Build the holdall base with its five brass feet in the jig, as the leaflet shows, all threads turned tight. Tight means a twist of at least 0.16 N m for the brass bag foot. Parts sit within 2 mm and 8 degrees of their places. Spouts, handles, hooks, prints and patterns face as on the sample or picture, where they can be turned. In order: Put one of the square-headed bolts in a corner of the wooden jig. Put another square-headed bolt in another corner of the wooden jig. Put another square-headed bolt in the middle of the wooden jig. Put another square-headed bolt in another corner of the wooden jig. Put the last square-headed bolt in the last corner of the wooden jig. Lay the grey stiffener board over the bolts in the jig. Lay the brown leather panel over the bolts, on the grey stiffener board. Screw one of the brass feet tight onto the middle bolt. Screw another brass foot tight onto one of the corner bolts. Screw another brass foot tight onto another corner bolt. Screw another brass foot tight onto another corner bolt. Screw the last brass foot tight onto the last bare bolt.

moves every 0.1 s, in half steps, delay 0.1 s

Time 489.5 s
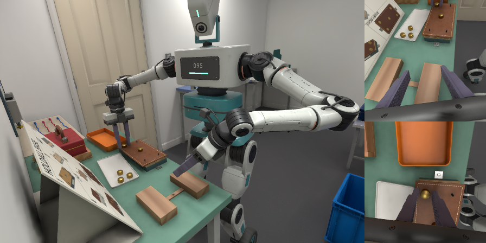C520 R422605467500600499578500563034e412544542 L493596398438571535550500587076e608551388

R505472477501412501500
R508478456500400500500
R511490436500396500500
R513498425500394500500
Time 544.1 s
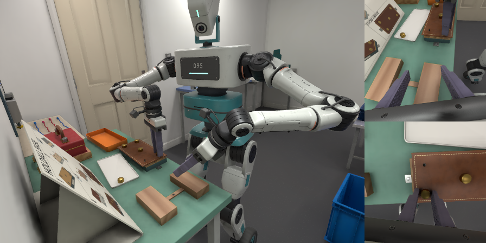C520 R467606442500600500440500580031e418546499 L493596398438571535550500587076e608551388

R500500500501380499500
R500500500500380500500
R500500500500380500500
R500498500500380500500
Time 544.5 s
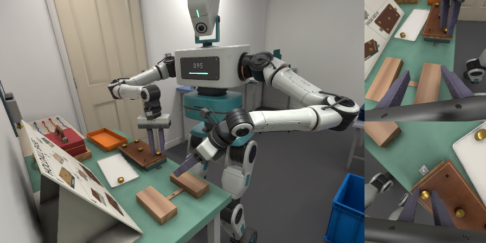C520 R466606442500600500400500503031e417542498 L493596398438571535550500587076e608551388

R500500500500380500500
R500500500500380500500
R500500500501380499500
R500500500501380499500
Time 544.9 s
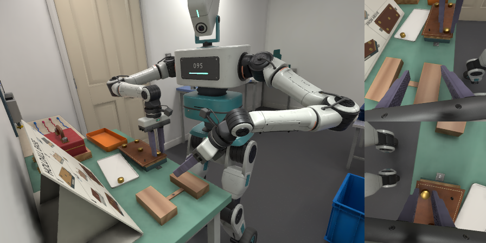C520 R466606442499600500436500423031e416538498 L493596398438571535550500587076e608551388

R500500500500380500500e497478497
R500498500500380500500
R500498500500380500500
R500500500500380500500
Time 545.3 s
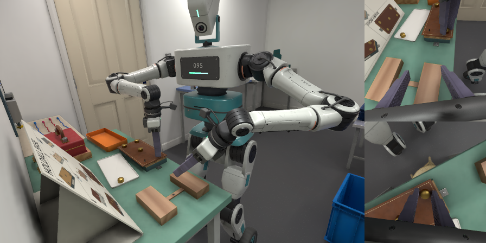C520 R466606442500600500520500402031e416534497 L493596398438571535550500587076e608551388

R500500500500380500500
R500500500500382500500
R500500500500382500500
R500500500500380500500
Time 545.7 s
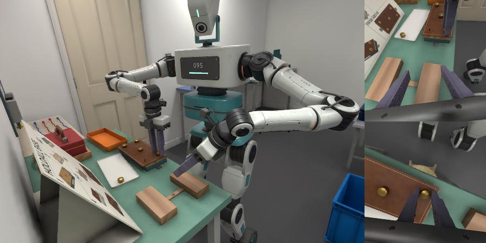C520 R467606442500600500589500454031e415532497 L493596398438571535550500587076e608551388

R500500500500380500500
R500500500501388501485
R500500500501434501500
R500500500500482500500
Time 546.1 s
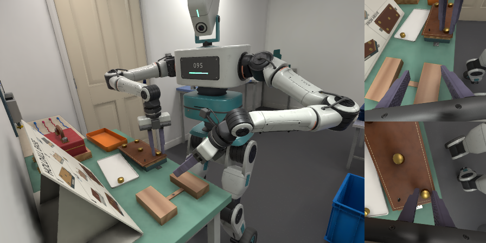C520 R466606442500600500592500539031e415529497 L493596398438571535550500587076e608551388

R500500500500506500500
R500500500500520500500
R500500500500558500500
R500500500500596500500
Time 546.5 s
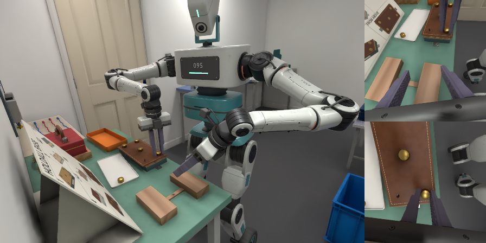C520 R467606442500600500591500541023e416529496 L493596398438571535550500587076e608551388

R500500500500614500500
R500500500500618500490e499508504
R500500500500618500500
R500500500499618501500
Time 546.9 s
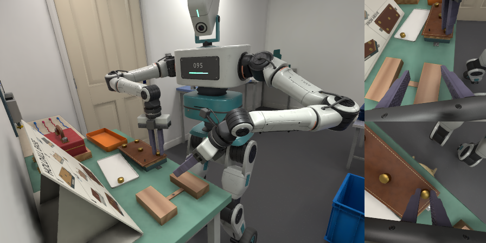C520 R466606442500600500593500464023e416532497 L493596398438571535550500587076e609551388

R500500500499618501500
R500500500500618500500
R500500500500620500500
R500500500500620500500e500506500
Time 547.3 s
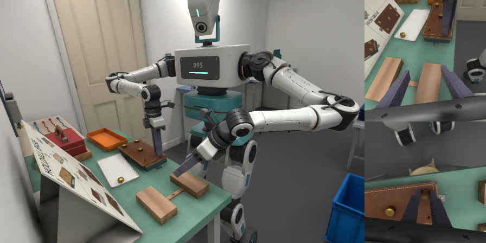C520 R466606442500600500532500405023e416534497 L493596398438571535550500587076e609551388

R500500500500620500500
R500500500500620500500
R500500500497620500500
R500500500499620501500
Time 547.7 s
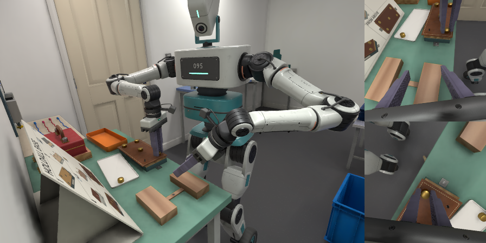C520 R467606442500600501447501415023e416537497 L493596398439571535550500587076e609551388

R500500500500620500500
R501502499500618500500
R500502500500620500500
R500502500500620500500
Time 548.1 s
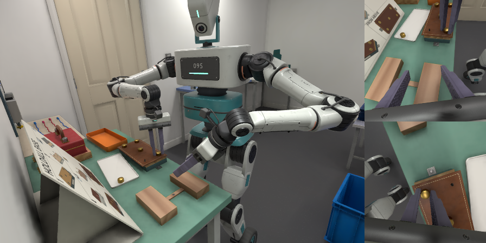C520 R467606442500600500401500487023e417540498 L493596398438571535550500587076e609551388

R500502500500620500500
R500500500500620500500
R500500500500618500500
R500500500500612500500
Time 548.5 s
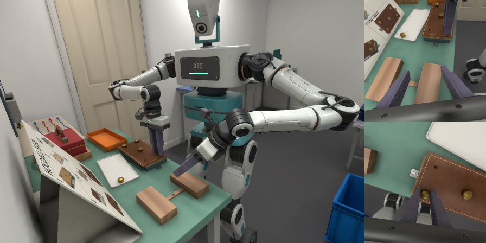C520 R466606442500600500427500569024e418545499 L493596398438571535550500587076e609551388

R500500500500570500500
R500502500499526501500
hold
R500502500500502500500
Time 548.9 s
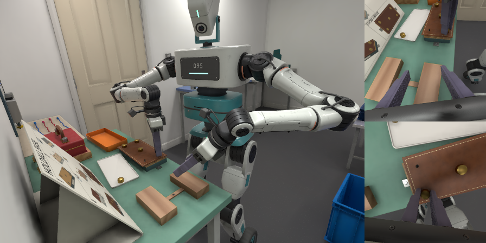C520 R466606442500600500472500596023e418547499 L493596398438571535550500587076e609551388

R500502500501506499500
R500502500500536500500
R500500500500568500500
R500500500500584500500
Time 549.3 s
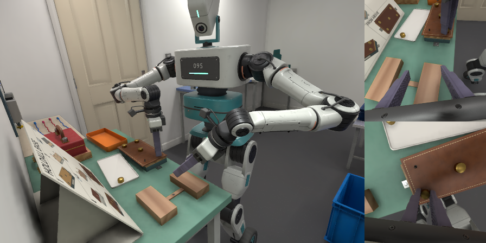C520 R466606442500600500483500599023e419548499 L493596398438571535550500587076e609551388

R500500500500586500500
R500500500500586500500
R500500500500580500500
R501500499500550500500e503504500
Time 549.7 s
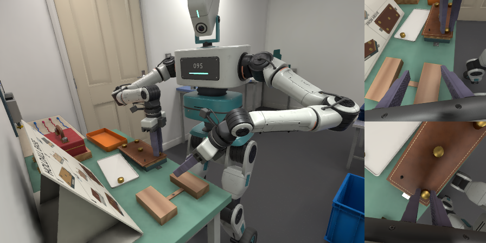C520 R466606442500600500544500590023e420552500 L493596398438571535550500587076e609551388

R500500500500520500500
hold
hold
R500500500500500500511
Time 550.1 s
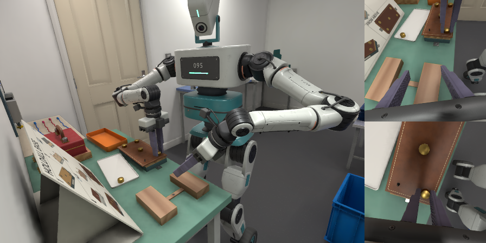C520 R467606442500600500562500578023e420552500 L493596398438571535550500587076e609551388

hold
hold
hold
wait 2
R500498500500496500500
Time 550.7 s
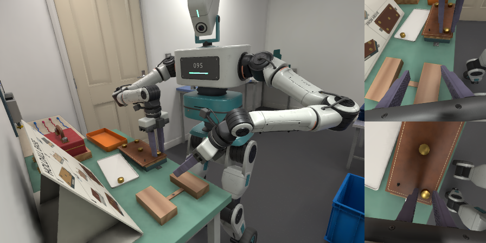C520 R467606442500600500562500578034e420552500 L493596398438571535550500587076e608551388

R500488500500476500500
R497478497500450500500
R482474481500424500500
R465476462500406500500
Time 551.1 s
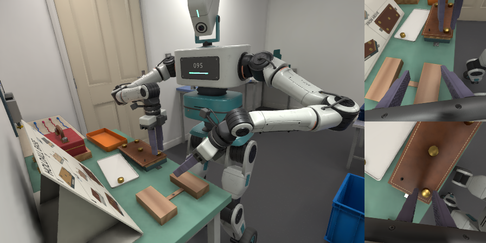C520 R466603442500600500540500592034e420550499 L493596398438571535550500587076e608551388

R452484446500398500500
R443494438500396500500
R438500434500396500500
R438502431499398501500
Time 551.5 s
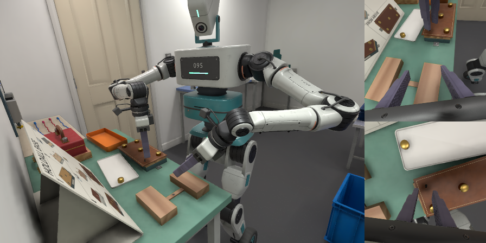C520 R455600430500600501466499594034e419543495 L493596398438571535550500587076e608551388

R438502431497398500500
R438502434499396501500
R443500438499396501500
R450500445497400500500
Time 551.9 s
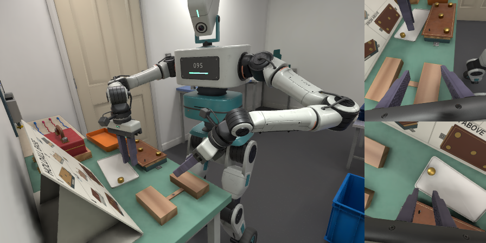C520 R441600416500600501410500544034e421537488 L493596398439571535549500587076e609551388

R463502460497414500500
R475502474499434501500
R488502486499462501500
hold
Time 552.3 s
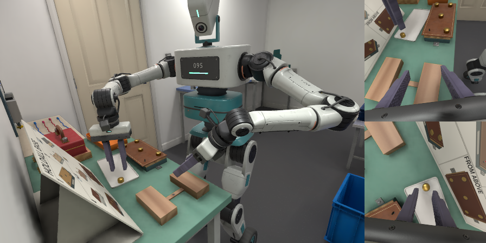C520 R434600408500600500401500489034e425534483 L493596398438571535550500587076e608551388

hold
R499500501500500500500
R500500500
hold
hold
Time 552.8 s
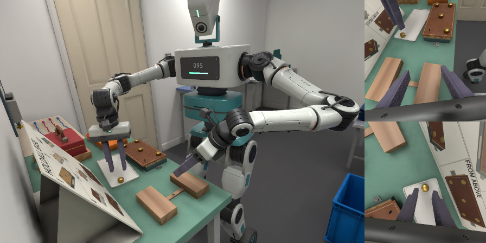C520 R434600408500600500401500486034e425534482 L493596398438571535550500587076e608551388

hold
R500512500
R500526500
R500540500
R499546499
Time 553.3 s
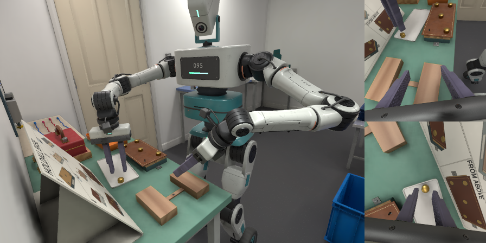C520 R434603408500600500401500486034e425535482 L493596398438571535550500587076e608551388

R499540499
R500530500
R500516500
hold
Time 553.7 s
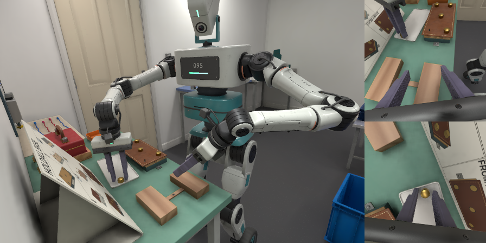C520 R434611408500600500401500486034e426539482 L493596398438571535550500587076e608551388

hold
R500500500500500500482
hold
hold
hold
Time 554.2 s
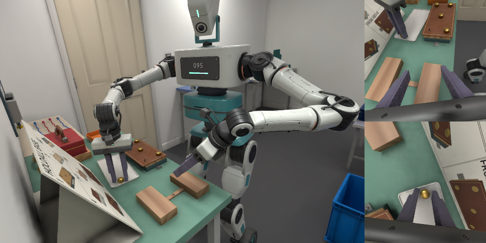C520 R434612408500600500401500486023e427539482 L493596398438571535550500587076e608551388

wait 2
R500498500
R500494500500500500490
R500488500499496501500
R500478500500472500500
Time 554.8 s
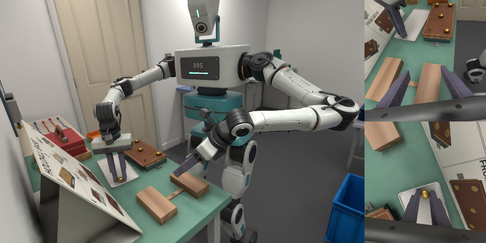C520 R434611407500600500401500486023e427539482 L493596398438571535550500587076e608551388

R500470500500444500500
R501462501500418500500
R503456506501400501500
R506450508501394501500
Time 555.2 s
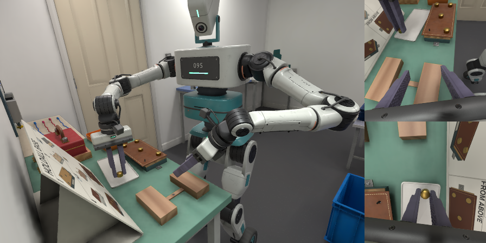C520 R434604408499600500419499442022e425536482 L493596398438571535550500587076e608551388

R516452515501392499500
R525462526501390499500
R531472534500390500500
R534484540501390501500
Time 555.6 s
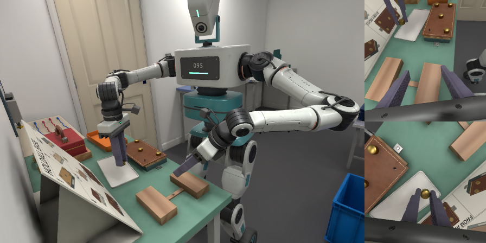C520 R438595412499600499488499401022e422530485 L493596398438571535550500587076e608551388

R537492543503392500500
R538496541503392500500
R538498541503390500500
R537498540503390500500
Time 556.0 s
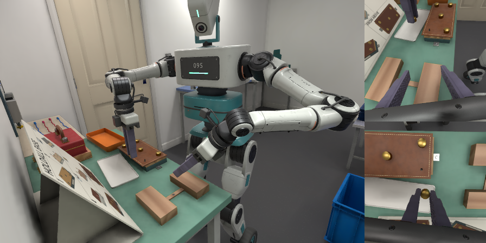C520 R446593421499600499564500423022e419529490 L493596398438571535550500587076e609551388

R532498536501392499500
R526500530501392499500
R522500523503394500500
R515498516501408501500
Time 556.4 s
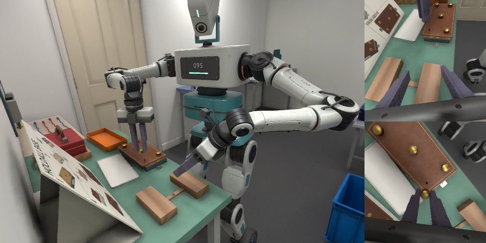C520 R453593428500600500600500495022e417528494 L493596398438571535550500587076e608551388

R512500511500430500500
R506500505500460500500
hold
R500500500
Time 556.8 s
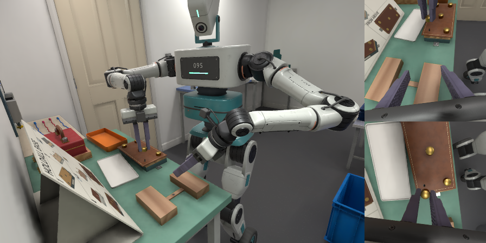C520 R455593430499600500593501537022e416528495 L493596398438571535550500587076e608551388

hold
R500502500
R499510501500498500500
R496522502500496500500
R494538503500494497500
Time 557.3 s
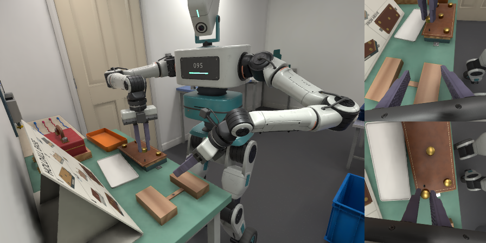C520 R455595430499600500592501538022e416528495 L493596398438571535550500587076e608551388

R494544503500494497500
R496538502500494500500
R497528500
R500520500
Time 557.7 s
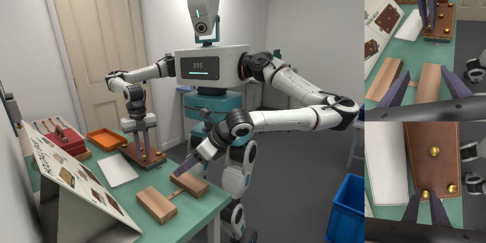C520 R454603431500600500591500542022e416532496 L493596398438571535550500587076e608551388

R499516501
hold
R500504500
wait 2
R500504500500548500500
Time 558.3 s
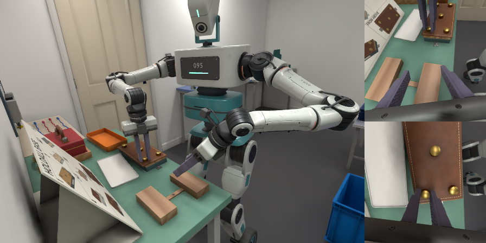C520 R454605431500600500591500542022e416533496 L493596398438571535550500587076e608551388

R500504500500596500500
R500504500500614500500
R500504500500616500500
R500504500499616499500
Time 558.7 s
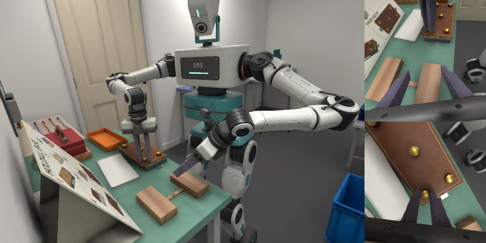C520 R454605431500600500599500488022e416535496 L493596398438571535550500587076e608551388

R500504500499616499500
R500504500501616499500
R500504500501616499500
R500502500500616500500
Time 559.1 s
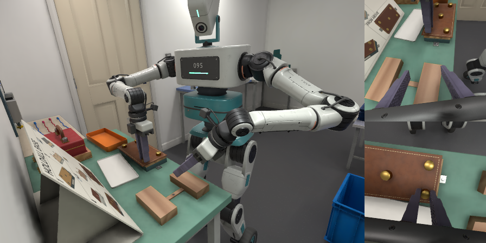C520 R454605431500600500556500417022e417537497 L493596399438571535550500587076e608551388

R500502500500616500500
R500504500500616500500
R500502500500616500500
R500502500500616500500
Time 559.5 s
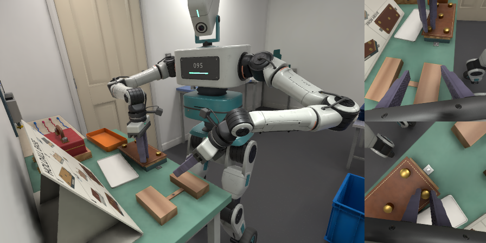C520 R454605431500600500473500404022e417540497 L493596398438571535550500587076e608551388

R500502500500616500500
R500502500500616500500
R499502499500616500500
R499502499500616500500
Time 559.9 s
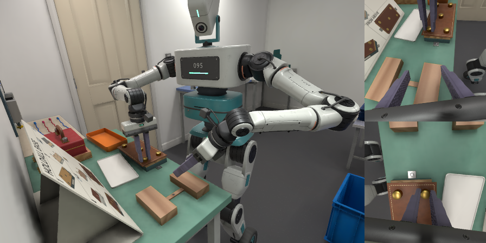C520 R454605431500600500409500458022e418543497 L493596398438571535550500587076e608551388

R499502499500616500500
R499502499500616500500
R499502499500616500500
R499502499499616501500
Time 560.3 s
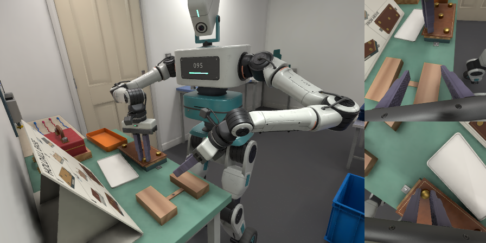C520 R454605431501600500409501541022e419547497 L493596398438571535550500587076e608551388

R499502499500616503500
R499502499500616500500e506514500
R497502500500616500500e500502500
R497502500500616500500
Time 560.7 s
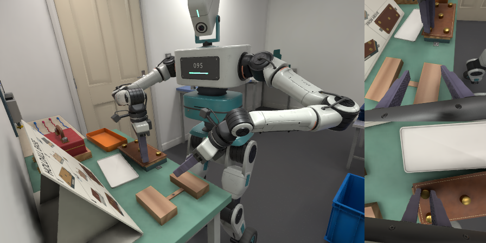C520 R454605431500600500472500596022e421551497 L493596398438571535550500587076e608551388

R497502500500616500500
R499502499500616500500
R500502500501608501500
R500502500501568501500
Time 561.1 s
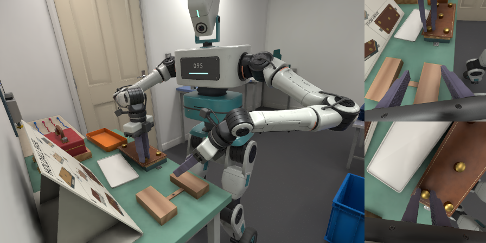C520 R454605431501600500555500584022e422553498 L493596398438571535550500587076e609551388

R499502499500524500500
hold
hold
R499502499500492500510
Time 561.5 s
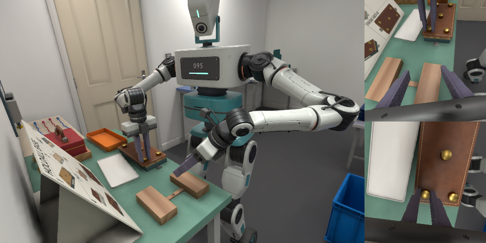C520 R454605431500600500577500564022e423555497 L493596398438571535550500587076e609551388

R500502500500478500509
R500502500500440500500
R500502500500400500500
R497500500500382500500
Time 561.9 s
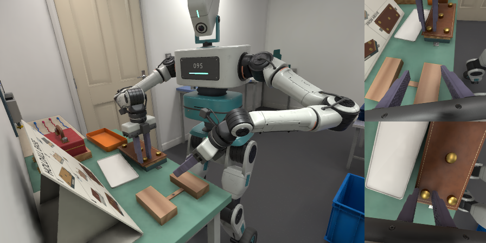C520 R454606431500600500562500579031e422554497 L493596398438571535550500587076e609551388

R499500499497380500500
R500498500499380499500
R501498501500380500500
R500500500500380500500
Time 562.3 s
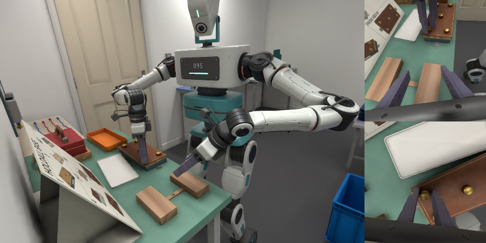C520 R453606431500600500477500597031e420549497 L493596398438571535550500587076e609551388

R500500500500380500500
R500500500500382500500
R500500500500380500500
R500500500499380499500
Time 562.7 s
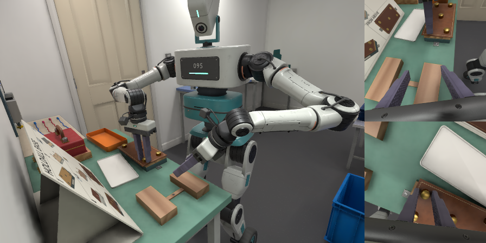C520 R453606431500600500410500543031e419545497 L493596398438571535550500587076e609551388

R500500500499380499500
R500500500500380500500
R501500499500380500500
R500500500500380500500
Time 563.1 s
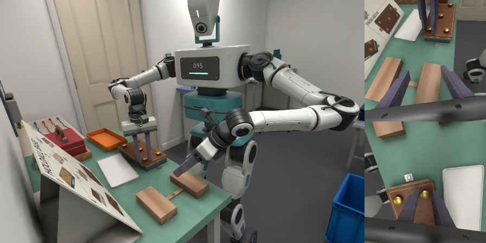C520 R453606431500600500410500456031e418541497 L493596398438571535550500587076e608551388

R500500500500380500500
R500500500500380500500
R500500500500380500500
R500500500500380500500
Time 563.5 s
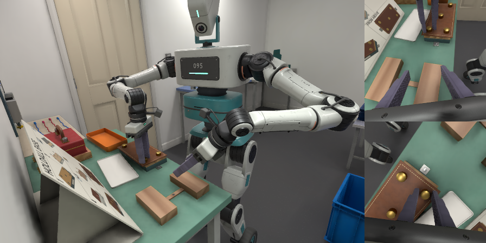C520 R454606431500600500479500402031e417538496 L493596398438571535550500587076e608551388

R500498500500380500500
R500500500500380500500
R500500500500380500500
R500500500500380500500
